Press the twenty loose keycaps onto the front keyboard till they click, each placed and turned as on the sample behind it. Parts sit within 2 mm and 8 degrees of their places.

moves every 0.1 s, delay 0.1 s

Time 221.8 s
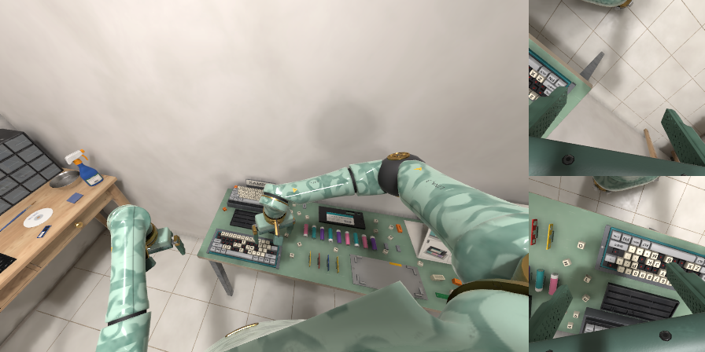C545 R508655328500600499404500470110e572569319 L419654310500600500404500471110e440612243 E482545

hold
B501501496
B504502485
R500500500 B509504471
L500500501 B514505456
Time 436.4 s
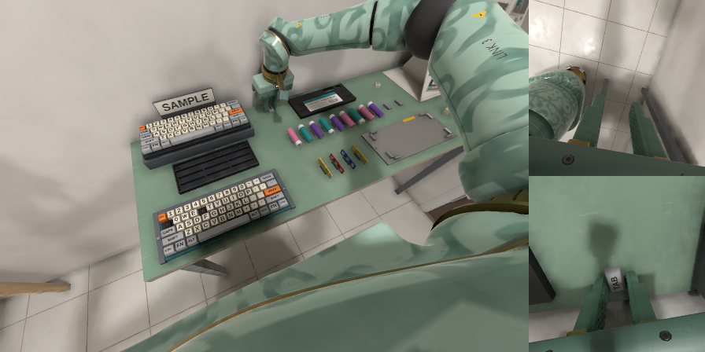C560 R505609378492599515411500454018e565530331 L373582241501600499461501592030e376550172 E476560

R500499500500500500500
hold
R500500499500500500495
hold
hold
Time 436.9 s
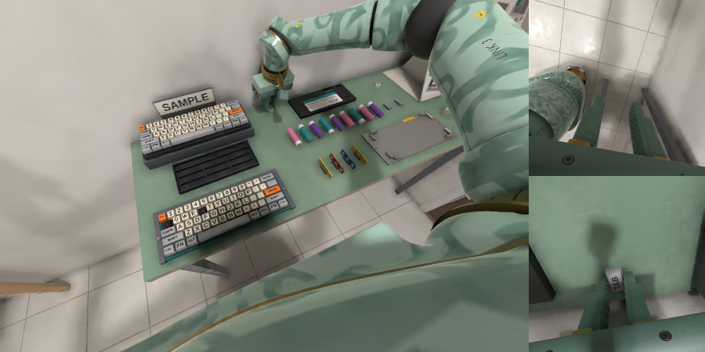C560 R505609378492599515411500454017e565530331 L373582241501600499461501592030e376550172 E476560

hold
R500492499
R500484496500503500500
R498476487500515500500
R497475477500529500500
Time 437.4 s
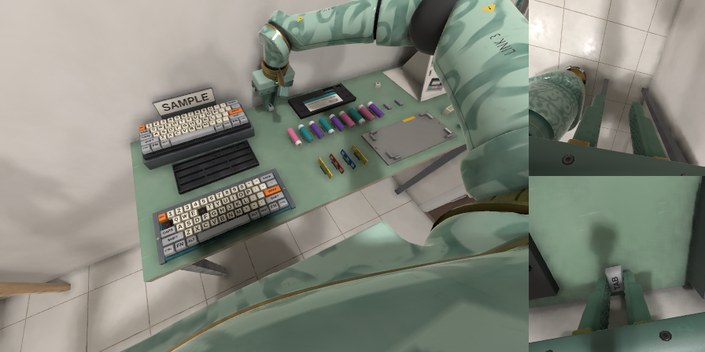C560 R505605377493599515409500458017e566528331 L373582241501600499461501592030e376550172 E476560

R494480465500542500500
R492488456500551500500
R491495452500556500500
R490498451499557500500
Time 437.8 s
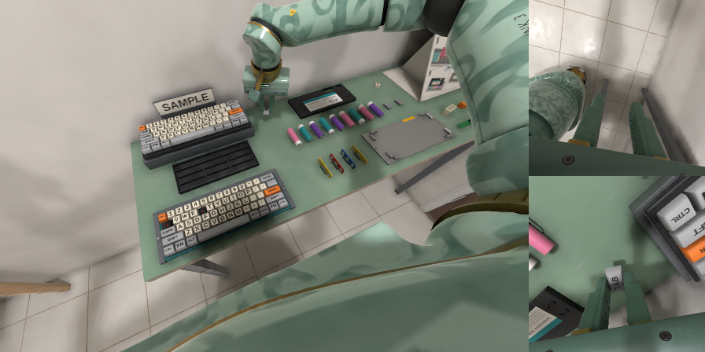C560 R502598362503598517402500520017e566522330 L373582241501600499461501592030e376550173 E476560

R489500451499557500500
R487500451499557500500
R485500451499556500500
R484500452499556500500
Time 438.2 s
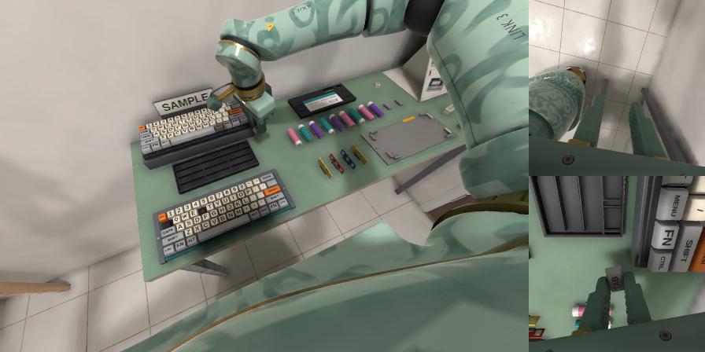C560 R497598342515598509447501585017e559522331 L373582241501600499461501592030e376550173 E476560

R481500453500557500500
R479500454500557500500
R477501455500557500500
R475500457500557501500
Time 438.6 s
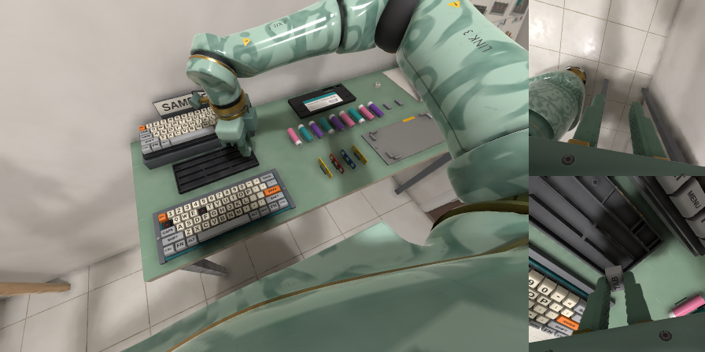C560 R487598321517598494536500593017e548530332 L373582241501600499461501592030e376550173 E476560

R473500459500557501500
R470500460499557500500
R468500462499557500500
R466500463500557500500
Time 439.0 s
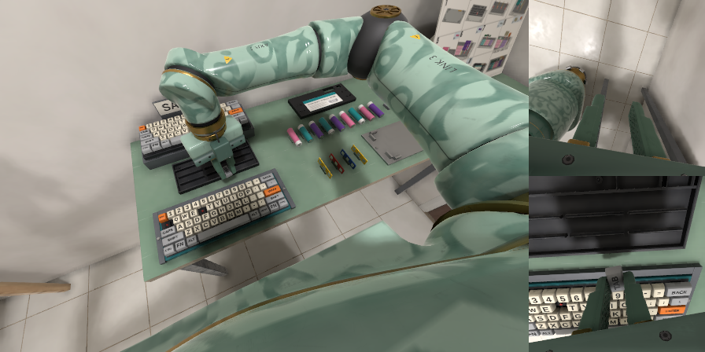C560 R475598304507598483593499538017e541541330 L373582241501600499461501592030e376550172 E476560

R466500465500557500500
R464500466500557501500e475531487
R463499467500557501500e472530484
R463500469500556500500
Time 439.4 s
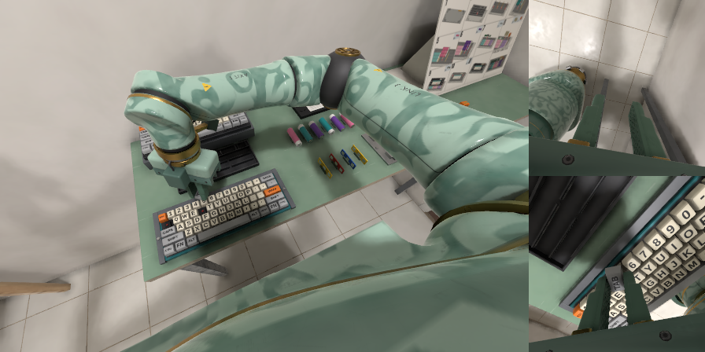C560 R459598290494598484591499458017e530552325 L373582241501600499461501592030e376550172 E476560

R465500471500553500500
R469500475501547500500
R477502481501534501500
R485505488500521501500
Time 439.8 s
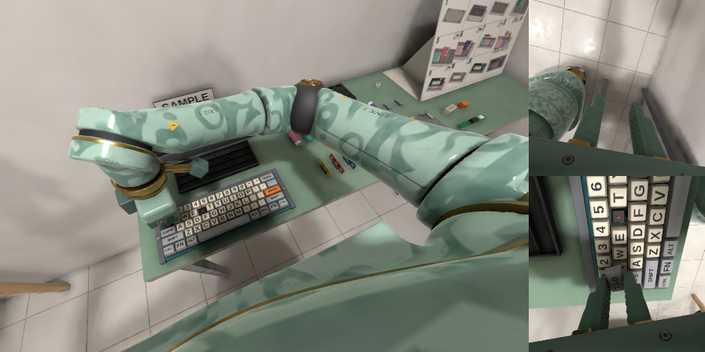C560 R447598281486599491550499414017e519558319 L373582241501600499461501592030e376550173 E476560

R493504494500510501500
hold
R500500500500500500500
hold
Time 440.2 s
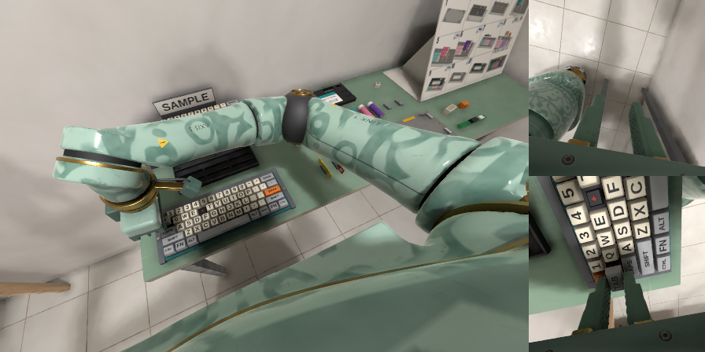C560 R444599279484599493539500408017e515560315 L373582241501600499461501592030e376550172 E476560

hold
R500502499
R500504499500499500500
R500505499
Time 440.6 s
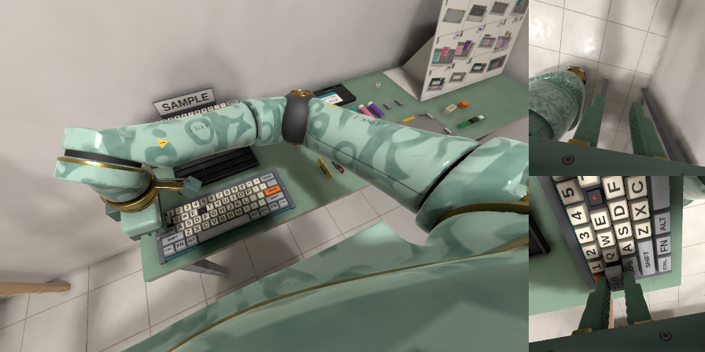C560 R444600278485599493539499408017e515560315 L373582241501600499461501592030e376550172 E476560

R500504500500500500510
R500502500500500500505
hold
hold
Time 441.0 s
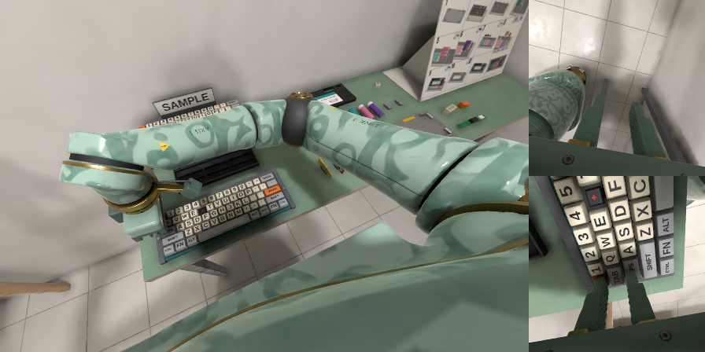C560 R444601278485599493539499408022e515561315 L373582241501600499461501592030e376550172 E476560

R501499500
R502496500502500496500
R503493500504500491500
R503495500505500489500
R503498501505500490478
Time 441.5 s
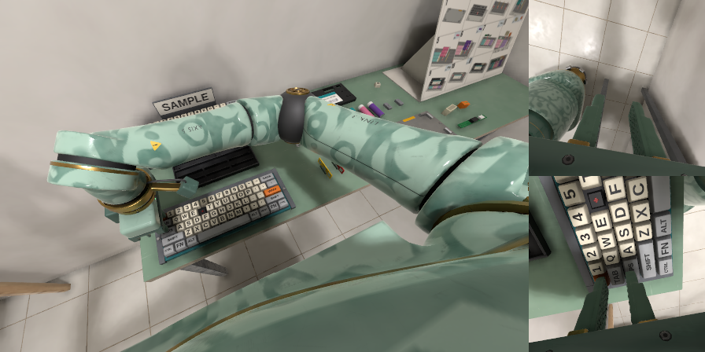C560 R445600279493600496539499408022e511556314 L373582241501600499461501592030e376550172 E476560

R502501501503500494500
R501502500
R500504500
R500505500
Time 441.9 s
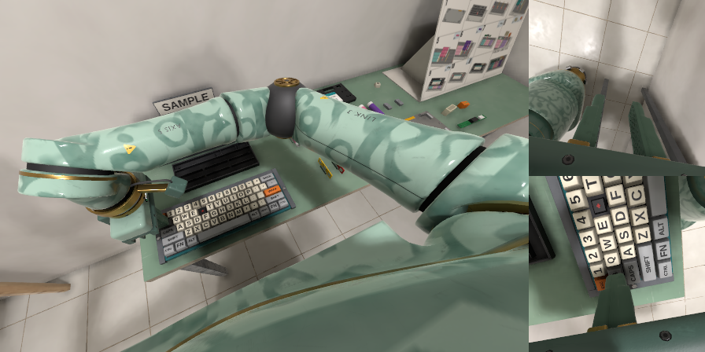C560 R445600279500600499539499408000e509553313 L373582241501600499461501592030e376550172 E476560

R500508500
R501510500
R501510500
R501509500500500499500
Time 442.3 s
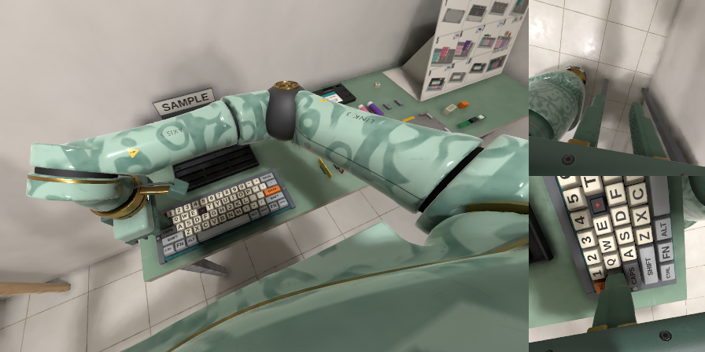C560 R445602279500600500539500408000e509555313 L373582241501600499461501592030e376550173 E476560

hold
hold
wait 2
R501502500
R503496501500500500523
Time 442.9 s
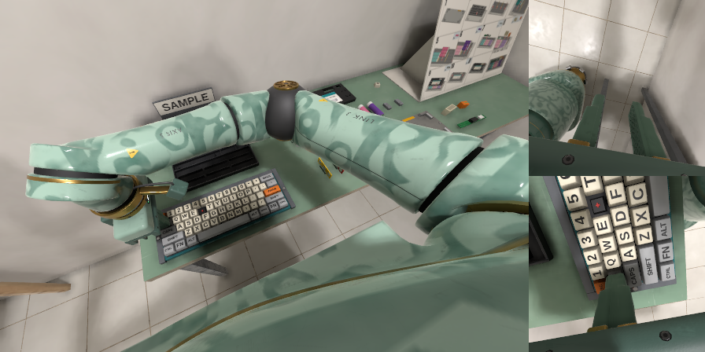C560 R445602279500600500539500408000e508554313 L373582241501600499461501592030e376550173 E476560

R512490509500503500500
R524487520499507501500
R538491532499512503500
R548496540499516504500
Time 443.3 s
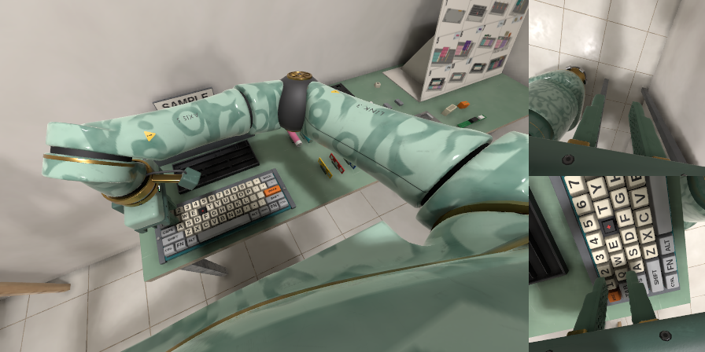C560 R452598285499600499533500406023e514553317 L373582241501600499461501592030e376550173 E476560

R553499544499519504500
R553499544499520503500
R553500544499520503500
R554500544500520504500
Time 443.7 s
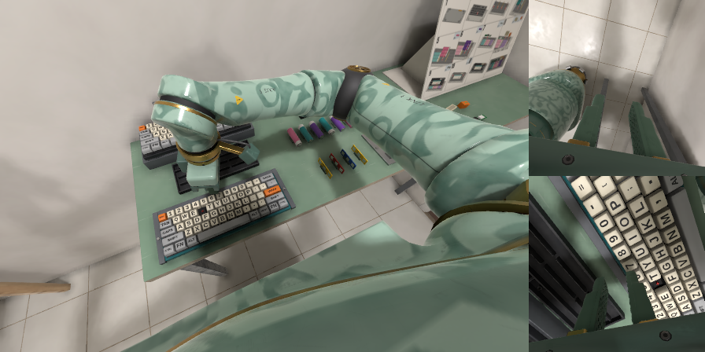C560 R473598302492600499507500400023e540557327 L373582241501600499461501592030e376550172 E476560

R554500544500520504500
R554499544501520503500
R554500544501520503500
R554500544501520504500
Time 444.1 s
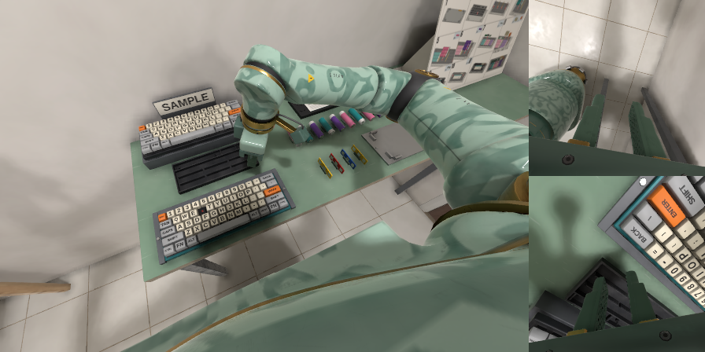C560 R496597320487599503478500402023e570558326 L373582241501600499461501592030e376550172 E476560

R554500545501521504500
R554500545502521503500
R553500544503520503500
R553499543503520503500
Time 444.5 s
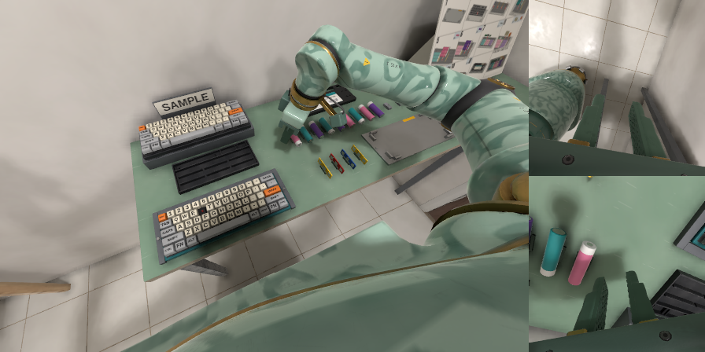C560 R518598338482598509451499413023e594557318 L373582241501600499461501592030e376550172 E476560

R554499543503520503500
R554499544503520503500
R553500543503520503500
R553500543504520502500
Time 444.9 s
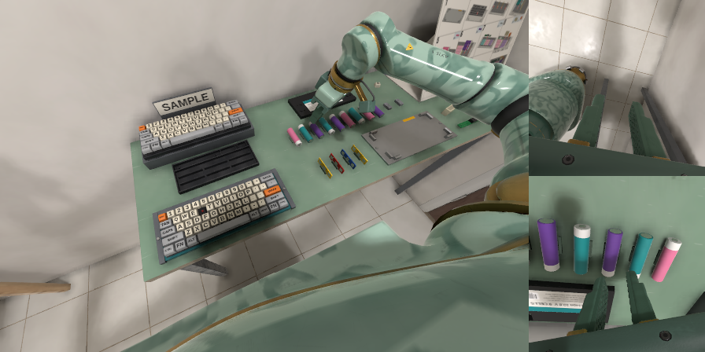C560 R540597356481597518428499431023e609552308 L373582241501600499461501592030e376550172 E476560

R553499543504520502500
R553499544504520502500
R552499544504520502500
R552500543505520502500
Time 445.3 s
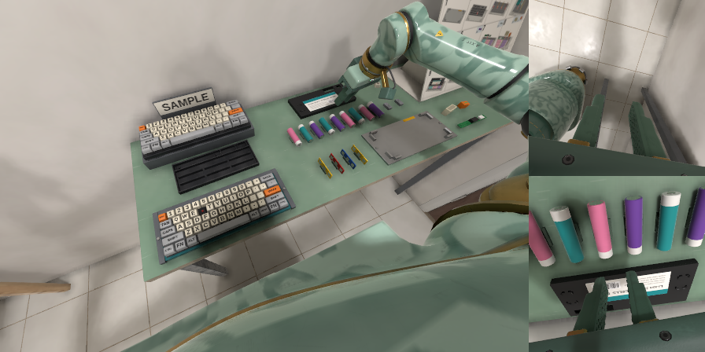C560 R565597376485595528410499457023e615549302 L373582241501600499461501592030e376550172 E476560

R552500543505520501500
R552500543505520500500
R552500543504520500500
R551501543504520500500
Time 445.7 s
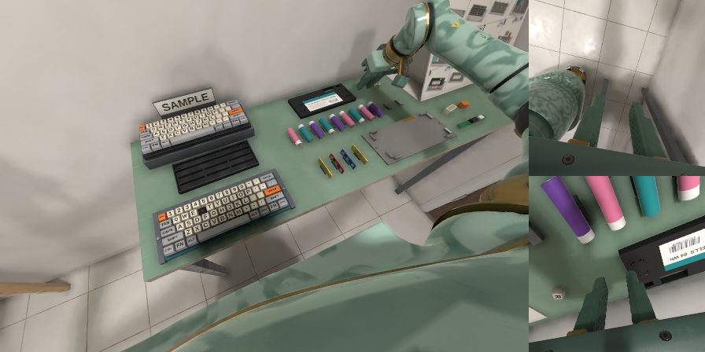C560 R588597394493593537401499485023e613550305 L373582241501600499461501592030e376550172 E476560

R546504539505519500500
R539509534505517499500
R527514523503512499500
R514516513502507499500
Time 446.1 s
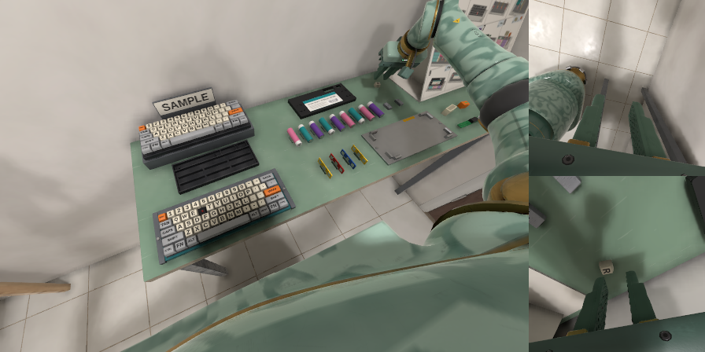C560 R604600407502591542400499506023e606552311 L373582241501600499461501592030e376550172 E476560

R505511506
R501505502501501499500
hold
hold
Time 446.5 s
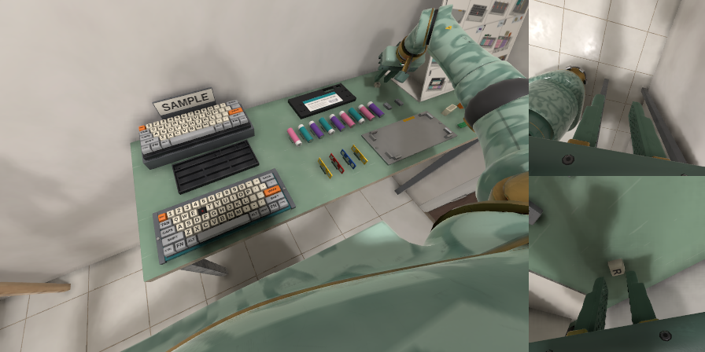C560 R606603409504590543401500511023e602554313 L373582241501600499461501592030e376550172 E476560

hold
hold
R499506500500499500500
R498513501500498500500
R498512501
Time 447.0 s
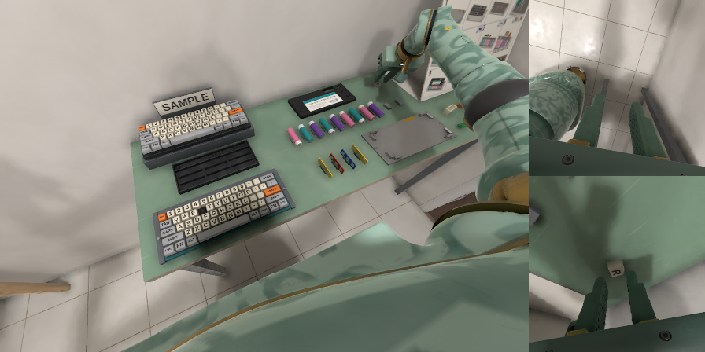C560 R606604410504590543401500510023e602555313 L373582241501600499461501592030e376550172 E476560

R500506501
hold
R500500499
hold
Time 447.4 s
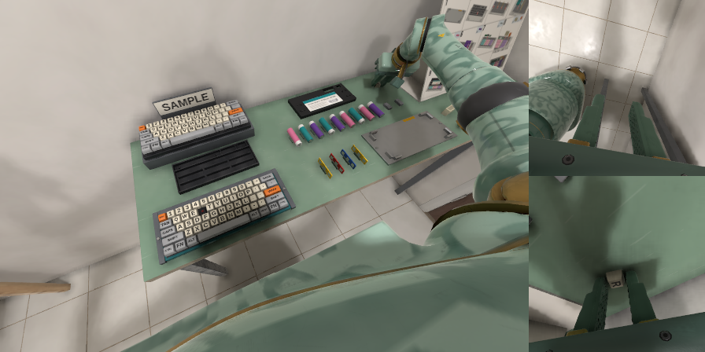C560 R606608410504590543400500509023e601556314 L373582241501600499461501592030e376550172 E476560

R500500499500500500491
hold
hold
R500499500
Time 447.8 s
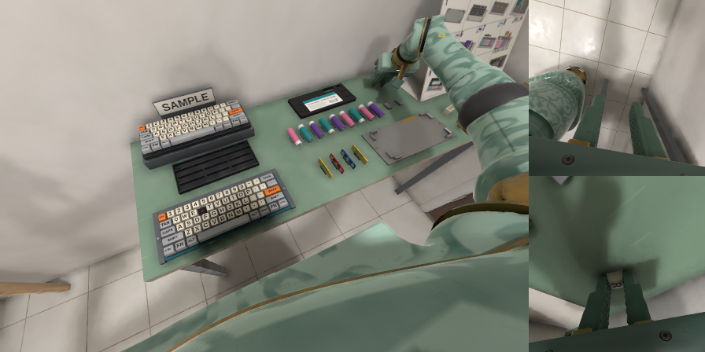C560 R606608410504590543400500509017e601556314 L373582241501600499461501592030e376550172 E476560

hold
R500499500500500500495
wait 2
R499490498
R496480496500497500500
R487473487500486500500
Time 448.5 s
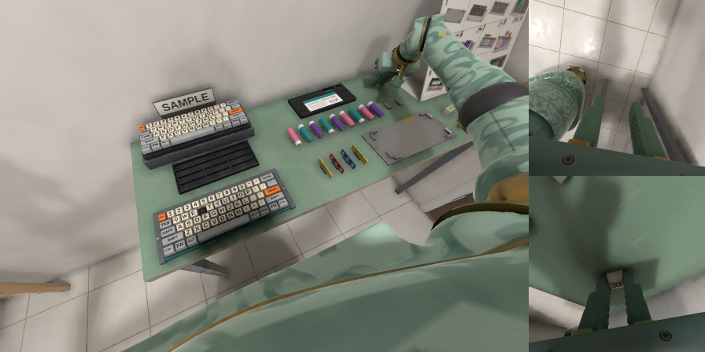C560 R605605409504590543400500509017e602554313 L373582241501600499461501592030e376550172 E476560

R475474477500473500500
R464482467500460500500
R456492461500452501500
R452497458499448501500
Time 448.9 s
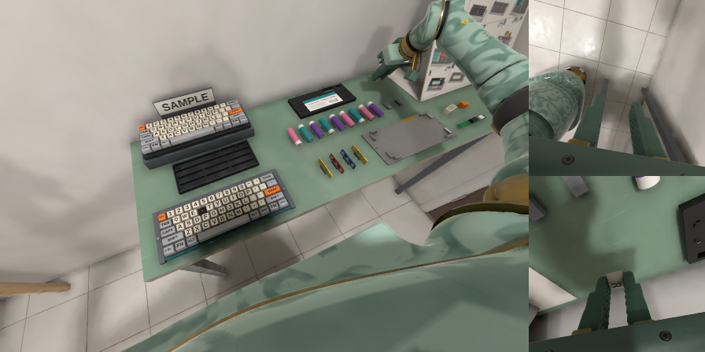C560 R593597399486590542406501466017e613550304 L373582241501600499461501592030e376550173 E476560

R451499456499446501500
R451499456499446501500
R452500456499447501500
R451500456499447501500
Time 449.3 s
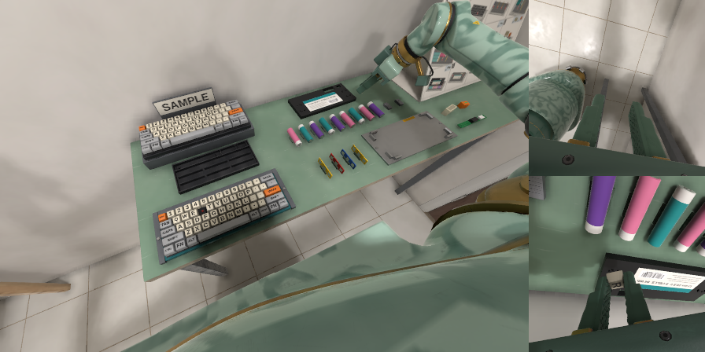C560 R576597384464590524446501416017e616549301 L373582241501600499461501592030e376550173 E476560

R451500457499447500500
R450500456499446500500
R450499457499446500500
R450499456499446500500
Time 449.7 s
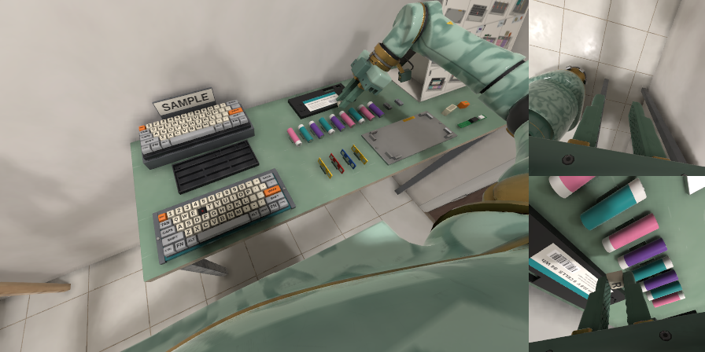C560 R556597366458590492519500402017e611551306 L373582241501600499461501592030e376550172 E476560

R450499456499447500500
R450499456499447500500
R450499457499447500500
R450499457500447500500
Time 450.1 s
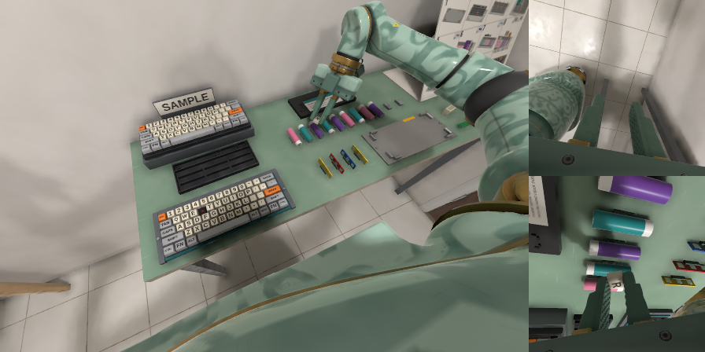C560 R533597346479590462587499451017e594552319 L373582241501600499461501592030e376550172 E476560

R450499457500448501500
R451499456499448501500
R451499456499448500500
R451499456500448500500
